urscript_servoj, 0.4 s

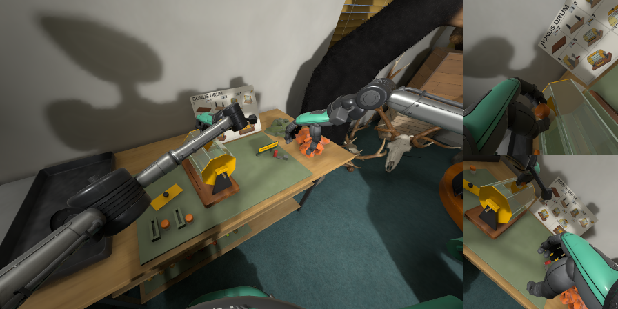R joints 75 85 -69 117 90 -57 2, 452 -296 287, 0 1 -100, 86 50 0, 57, tips 15 10 125, 21 83 125, 4 83 125, -13 83 121, -27 86 109. L joints 66 -4 -64 63 -5 -97 62, 619 3 240, 18 38 -91, -91 -29 -31, 23, tips 15 -28 124, 23 -66 125, 7 -66 125, -10 -42 56, -22 -42 51. Torso joints 342. Base. Head -9 40. Camera 101 -14 605, 73 -12 -68, -16 -99 1
servoj([1.3082, 1.4793, -1.2039, 2.0391, 1.5624, -0.9970, 0.0344]) # right
rq_move(103) # right
set_thumb([0.015, 0.010, 0.125]) # right
set_index([0.021, 0.083, 0.125]) # right
set_middle([0.004, 0.083, 0.125]) # right
set_ring([-0.013, 0.083, 0.121]) # right
set_little([-0.027, 0.086, 0.109]) # right
servoj([1.1510, -0.0754, -1.1090, 1.0934, -0.0843, -1.6971, 1.0801]) # left
rq_move(194) # left
set_thumb([0.015, -0.028, 0.124]) # left
set_index([0.023, -0.066, 0.125]) # left
set_middle([0.007, -0.066, 0.125]) # left
set_ring([-0.010, -0.042, 0.056]) # left
set_little([-0.022, -0.042, 0.051]) # left
set_torso([0.342])
set_base([0.000, 0.000, 0.0000])
set_head([-0.1642, 0.7048])

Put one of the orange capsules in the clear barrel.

servoj([1.3100, 1.4797, -1.2023, 2.0398, 1.5637, -0.9996, 0.0346]) # right
set_thumb([0.015, 0.011, 0.124]) # right
set_middle([0.004, 0.082, 0.126]) # right
set_little([-0.028, 0.085, 0.109]) # right
servoj([1.1296, -0.0163, -1.2203, 1.1083, -0.0271, -1.6574, 1.1862]) # left
rq_move(234) # left
set_thumb([0.015, -0.039, 0.121]) # left
set_index([0.022, -0.060, 0.124]) # left
set_middle([0.007, -0.061, 0.123]) # left
set_little([-0.021, -0.042, 0.051]) # left
set_torso([0.341])
set_base([0.000, 0.000, 0.0001])
set_head([-0.1624, 0.7046])
